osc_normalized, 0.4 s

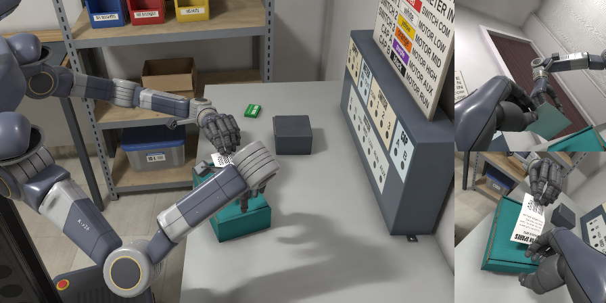R 523 -279 934, -4 3 -100, 32 95 1, 28, tips 15 25 125, 21 68 126, 4 68 125, -12 69 122, -27 71 109. L 520 -130 973, 7 -90 -42, -3 42 -91, 0, tips 15 -43 124, 21 -54 125, 4 -52 126, -12 -48 121, -28 -50 109. Base. Camera 310 -941 1614, 21 77 -61, 95 -29 -4

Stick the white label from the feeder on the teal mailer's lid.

[-0.004, 0.000, 0.001, 0.000, 0.000, 0.000, 0.41, 0.000, 0.000, 0.000, 0.000, 0.000, 0.000, 0.000, 0.000, 0.000, 0.000, 0.000, 0.000, 0.000, 0.000, 0.000, 0.003, -0.034, -0.007, -0.004, 0.006, -0.034, 1.00, 0.000, 0.000, 0.000, 0.000, 0.000, 0.000, 0.000, 0.000, 0.000, 0.000, 0.000, 0.000, 0.000, 0.000, 0.000, 0.000, 0.000, 0.000]
